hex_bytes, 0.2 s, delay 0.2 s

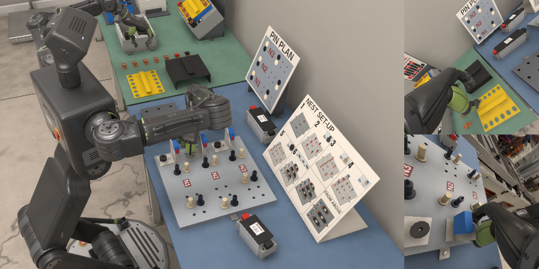R -46 1149 1128, -11 99 3, -20 1 -98, 17, tips 13 29 124, 25 61 125, 6 62 125, -10 43 56, -22 42 51. L -263 954 1579, 1 100 -1, -97 0 -24, 34, tips 15 -23 124, 24 -72 125, 6 -71 125, -10 -40 66, -21 -39 59. Base. Camera 1174, 0 69 73, 100 0 0

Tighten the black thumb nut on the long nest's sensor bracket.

8027FD7F8800800800C037EA79580F80D84D8067F585180D800800800800800800800800800800800800A4F800800800800800800800800800800800800800800800800800800
